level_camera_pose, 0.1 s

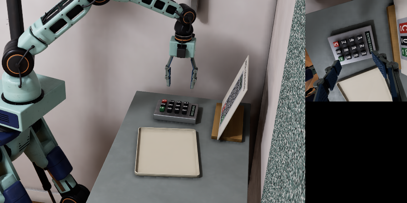R 136 912 1773, 0 100 1, 99 0 -17, 80. Base. Camera 1067, 1 49 87, 100 -3 0
R534728693500600501599500483080 B500500500

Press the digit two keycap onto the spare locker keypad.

R533726693500600501599500483113
